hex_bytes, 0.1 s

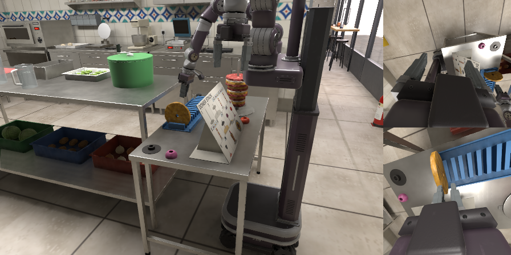R -57 425 1385, -24 97 3, 40 7 91, 20. L 121 160 832, -6 99 -9, -75 1 67, 94. Base. Camera 1328, -1 41 91, 100 3 0

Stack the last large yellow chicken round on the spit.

7FC7A582F7CD80E7B0CA47FC7FA7FE800800800000800800800
